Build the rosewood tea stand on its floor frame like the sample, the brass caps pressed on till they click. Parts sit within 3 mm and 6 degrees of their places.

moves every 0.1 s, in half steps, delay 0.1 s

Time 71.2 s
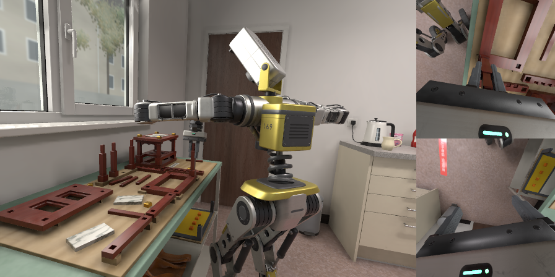C507 R616531552500600500402500479110e679494520 L485557493496599483403500525019e439504449

L501506498
hold
hold
L500504500500500500515
hold
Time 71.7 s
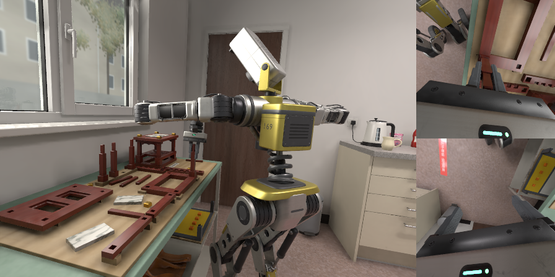C507 R616531552500600500402500479110e679494520 L485558493495598483403499525019e439504450

hold
hold
L500496500
L500482500
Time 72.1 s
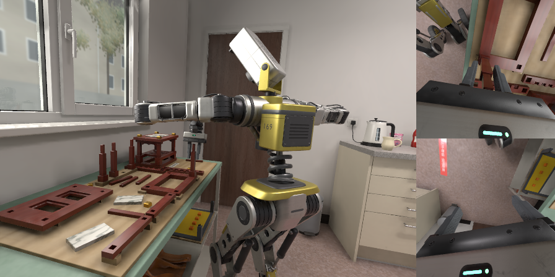C507 R616531552500600500402500479110e679494520 L485558493495598483403499525034e439505450

L500464500
L501440498
L497418498
Re499500502 L481404496496500503500e498456499
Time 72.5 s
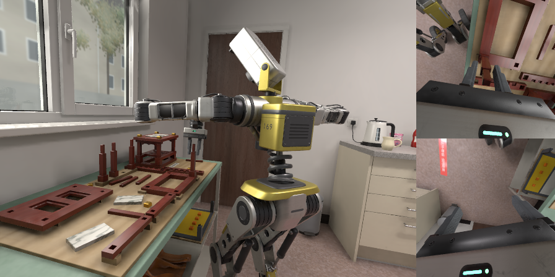C507 R616531552500600500402500479110e679494520 L485551493495599484403499525034e439502450

L462404495492500502500e497442485
L429418488487500502500e499438465
L401436481485500503500e500446447
L386456478482500504500e503452449
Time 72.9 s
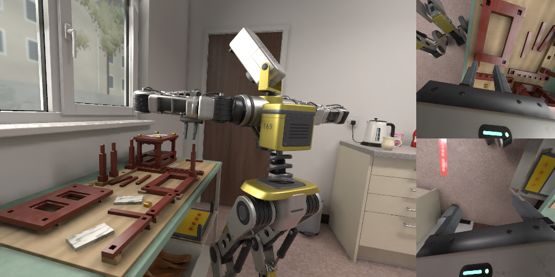C507 R616531552500600500402500479110e679494520 L477532492493598479403499525034e438491447

L383474480481500505500e506448456
L376488479481500505500e510452466
L370496478480500507500e509460480
L366506478480500507500e507470495
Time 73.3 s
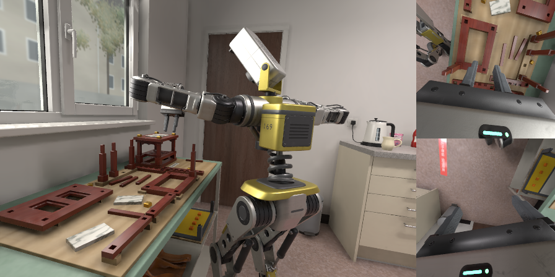C507 R616531552500600500402500479110e679494520 L452525488491594466403500525034e439480437

L366512478480500507500e504484509
L366516478480500507500
L366520478479502509500
L372526479479502509500
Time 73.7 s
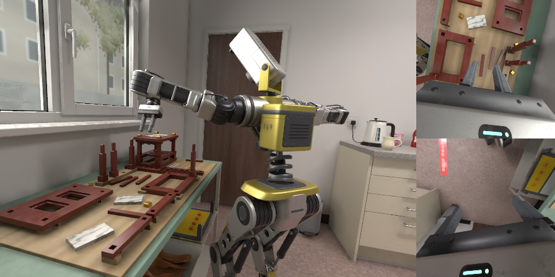C507 R616531552500600500402500479110e679494520 L424526483489588453403501524034e440477438

L378530480480502507500
L394528485483502506500
L413526488485502506500
L439522491490502506500
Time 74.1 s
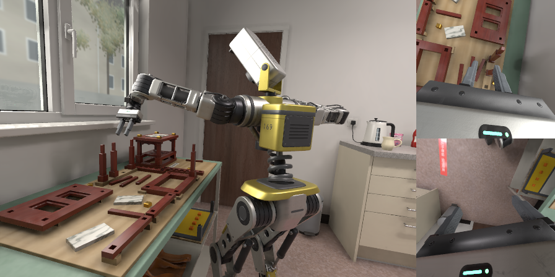C507 R616531552500600500402500479110e679494520 L399531479486580442403501524034e440479448

L462520495
L480514498496502503500
hold
hold
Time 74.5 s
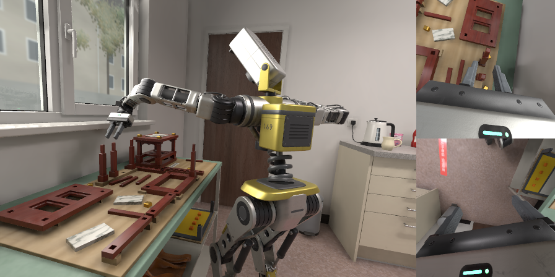C507 R616531552500600500402500479110e679494520 L390535478484577438403500524034e441482454

hold
L500512500
L500530500
L500560500
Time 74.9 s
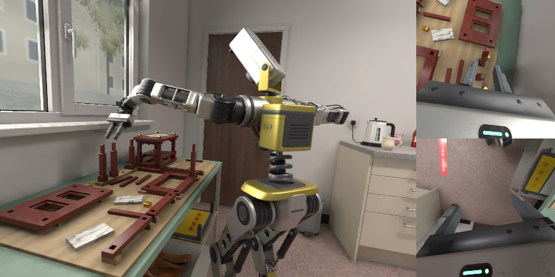C507 R616531552500600500402500479110e679494521 L390536478484576438403500525034e441482455

L499582502
L499586502
L500576500e499542506
L500554500
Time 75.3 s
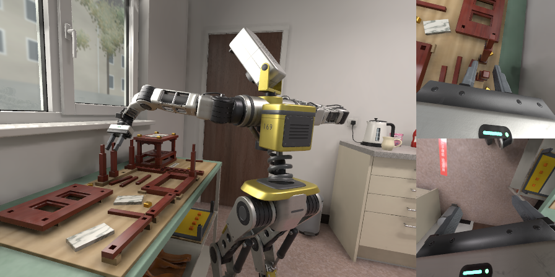C507 R616531552500600500402500479110e679494521 L390551478484576437403500525034e440489457

L498532499
L499514502
hold
hold
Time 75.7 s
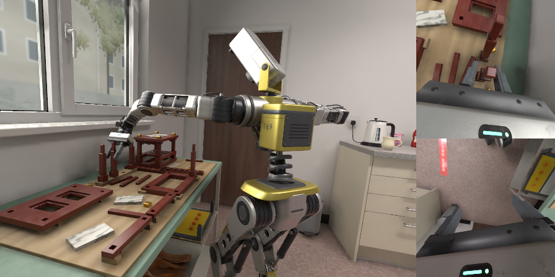C507 R616531552500600500402500479110e679494520 L390559478484576437403500525034e440494458

hold
L500498500500500500466
hold
L501500498
hold
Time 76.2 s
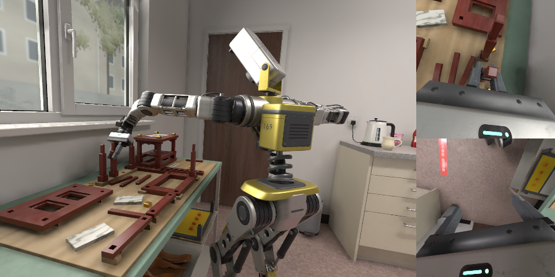C507 R616531552500600500402500479110e679494520 L390559478484576438403500525019e440494458

L500492500
L499478502
L505468503502498501500
L518462505503494502500
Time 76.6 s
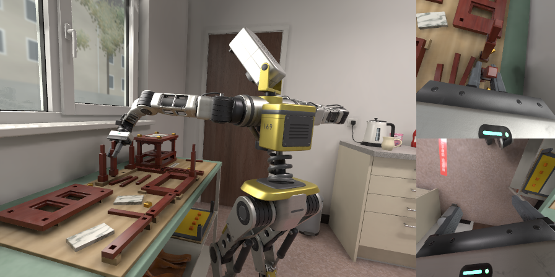C507 R616531552500600500402500479110e679494520 L390556478484576438403500525019e440493458

L541466509506484501500
L569472516512474502500
L597480515515464502500
L618486513518454501500e495488447
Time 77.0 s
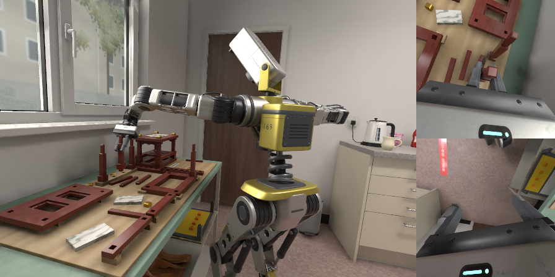C507 R616531552500600500402500479110e679494520 L401550481490581441401496511019e439489452

L631492507518444501500e496492441
L637494496516438500500
L636498482512434495500
L632502468508432493500
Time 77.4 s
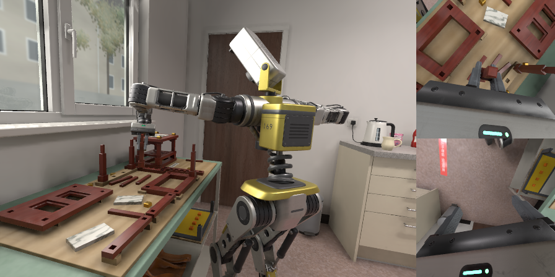C507 R616531552500600500402500479110e679494520 L428548481511587452404496471019e438488439

L628502455505432491500
L623502440501432489500
L613506428499434486500
L602508420495438484500
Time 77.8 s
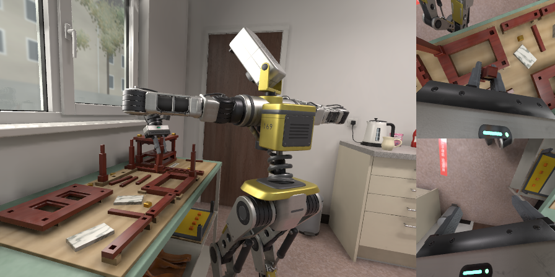C507 R616531552500600500402500479110e679494520 L454549470536587467429502429019e440494419

L589508414491444483500e564550380
L576508417488450484500e572538391
L560510426490460485500e570512411
L543510435491468488500e562484429
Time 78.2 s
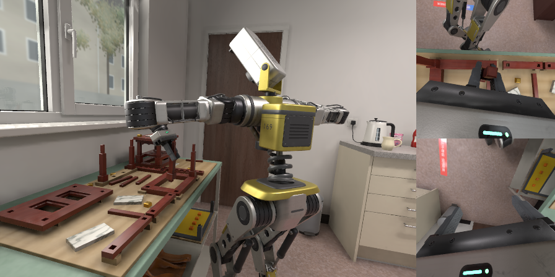C507 R616531552500600500402500479110e679494520 L472550452555581480462503408019e452504395

L529508452491478491500e545478452
L517512470494488494500e526486473
L508510486
L503506495500498500500
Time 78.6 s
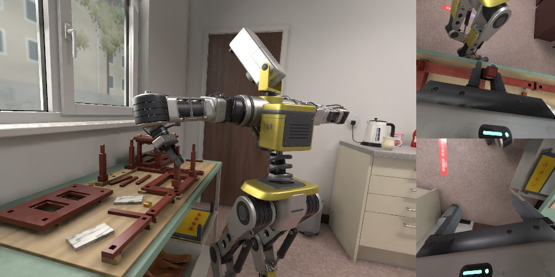C507 R616531552500600500402500479110e679494520 L477553443562576484475500403019e462501383

hold
hold
L499504502
L497508501
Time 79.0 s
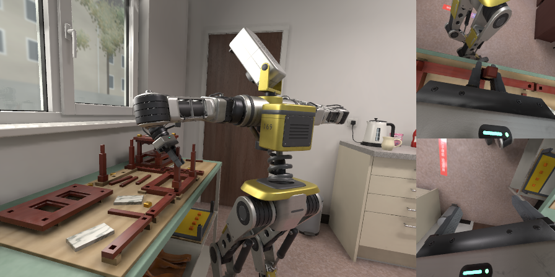C507 R616531552500600500402500479110e679494520 L478553443562577485476500403019e463500383

L498512499
L500512500
L500514500
L499514502
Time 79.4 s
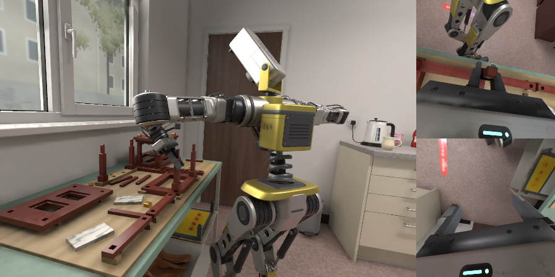C507 R616531552500600500402500479110e679494520 L477556443562577484476500403019e463500383

L500512500
L500508500
L500504500
hold
hold
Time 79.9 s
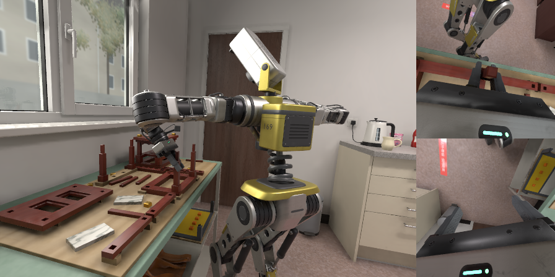C507 R616531552500600500402500479110e679494520 L477558443563576484475500403019e462500384

L500504500500500500515
hold
hold
hold
L500490500
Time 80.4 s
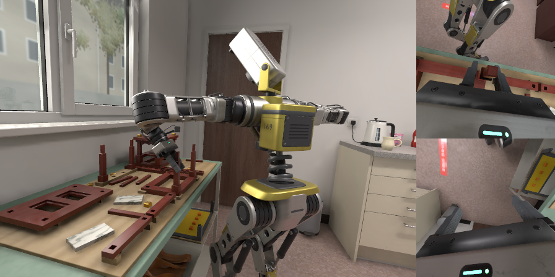C507 R616531552500600500402500479110e679494520 L477558443563576484475500403034e462500384

L500474500
L500454500
L500432500e506484494
L500424500e502472497
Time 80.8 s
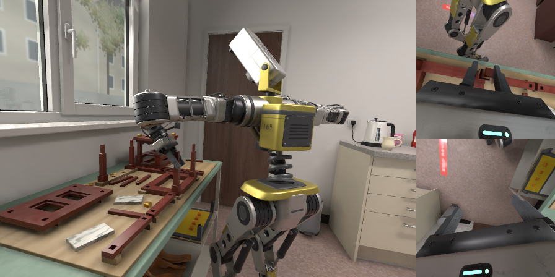C507 R616531552500600500402500479110e679494520 L477553443562577484475500403034e463500383

Re501500498 L500426500e501464498
L496440503500500500500e501466498
L488456505502500505500e500472500
L467474509502500513500e494472506
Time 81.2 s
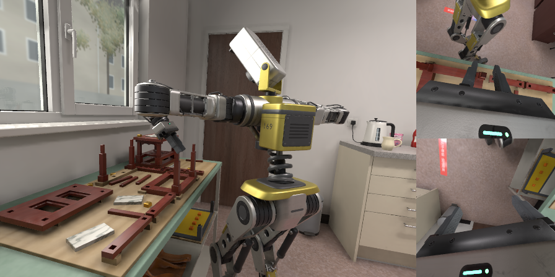C507 R616531552500600500402500479110e679494520 L477538443562577484475500403034e464493382

L440486517504500521500e488468514
L413494525508500527500e481470522
L389498530509500533500e474486527
L374500533508500534500
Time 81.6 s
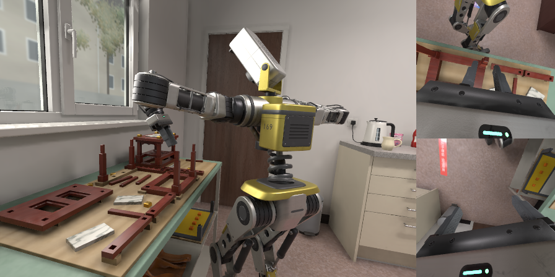C507 R616531552500600500402500479110e679494520 L465534446550585488476500403034e461487385

L367502533507500533500
L365504532506500531500
L366506531505500528500
L366506531506500526500
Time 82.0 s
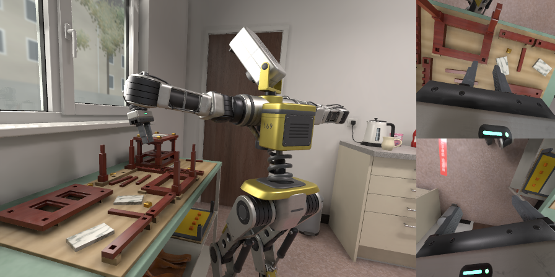C507 R616531552500600500402500479110e679493520 L438534454529595493476500403034e454488393

L366506531507500524500
L369506530505500524500
L374508528503500523500
L388510525503500520500
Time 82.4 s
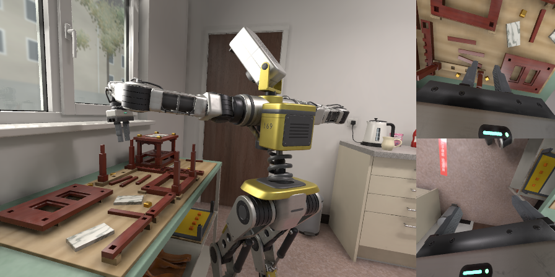C507 R616531552500600500402500479110e679493520 L407535461511599498476500403034e444493409

L406508521503500515500
L429508516502500513500
L453508510501500510500
L474506506
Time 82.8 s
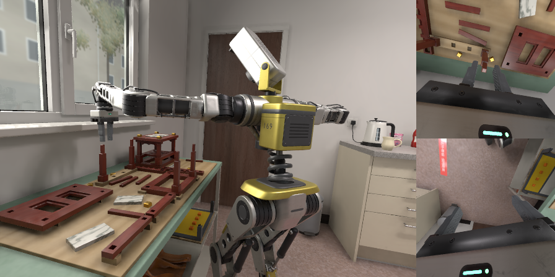C507 R616531552500600500402500479110e679493520 L390537465503600500476500403034e441496417

hold
hold
L500500500
hold
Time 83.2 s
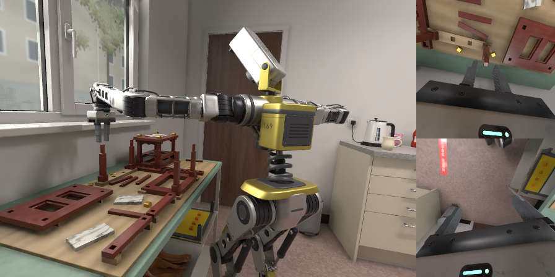C507 R616531552500600500402500479110e679493520 L387537466500600500476500403034e440496420

L498506499
L498516499
L499538497
L500564500
L500578500
